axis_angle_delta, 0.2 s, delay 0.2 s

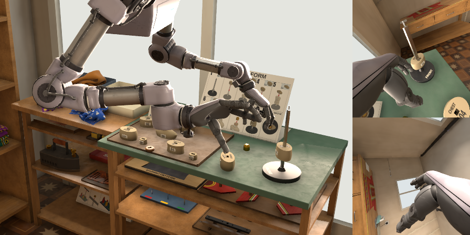R 381 -298 401, 80 -51 -32, 58 49 65, 96, tips 15 -12 123, 26 105 124, 5 106 125, -16 106 122, -40 102 103. L 355 329 172, -6 -24 -97, -100 8 4, 71, tips 15 -3 124, 24 -89 125, 5 -90 125, -11 -40 66, -27 -38 60. Base. Camera 526 -1415 896, -25 89 -38, 96 28 2

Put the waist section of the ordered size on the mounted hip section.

right position: 0.0 0.0 0.0; rotation: -0.06 0.62 -0.78 0.2; index: 0.0 0.0 0.0; ring: 0.0 0.0 0.0
left position: -10.7 3.1 -0.3; rotation: 0.28 0.19 -0.94 35.4; gripper: 7.1; thumb: 0.0 0.0 0.0; index: 0.0 0.0 0.0; middle: 0.0 0.0 0.0; ring: 0.0 0.0 0.0; little: 0.0 0.0 0.0
base: 0.0 0.0 0.0
